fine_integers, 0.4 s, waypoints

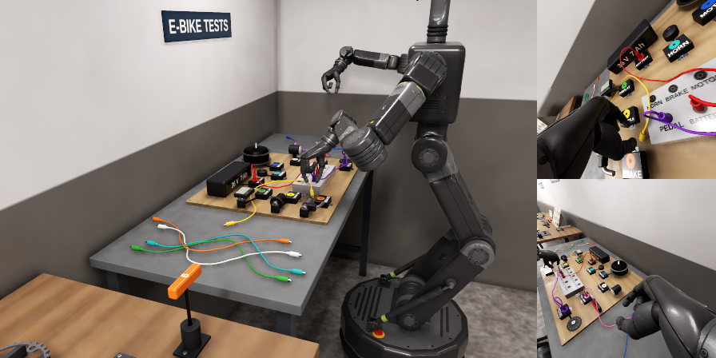R 431 -386 1114, -29 50 -82, 86 50 0, 10, tips 15 29 124, 15 65 126, 7 43 74, -10 40 66, -21 39 59. L 347 250 903, -7 20 -98, -95 -31 0, 11, tips 15 -29 124, 15 -65 126, 6 -44 74, -10 -40 66, -22 -39 59. Base. Camera -23 1571 1421, 35 -87 -35, -93 -37 -2
43085,-38601,111367,-12886,-22397,-4087,1010,1534,2897,12427,1536,6478,12563,662,4337,7381,-953,4022,6593,-2097,3929,5941,34698,24960,90338,-24356,17579,2614,1072,1488,-2880,12434,1545,-6519,12568,597,-4387,7439,-960,-3989,6577,-2152,-3888,5924,0,0,0

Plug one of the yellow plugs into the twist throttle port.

43075,-38585,111362,-12889,-22408,-4081,1015,1546,2965,12430,1495,6522,12569,658,4329,7326,-956,4021,6601,-2071,3933,5896,34605,25074,88736,-24289,17519,2618,1111,1494,-2811,12431,1578,-6527,12608,591,-4346,7385,-970,-3986,6568,-2136,-3882,5925,3,-3,0
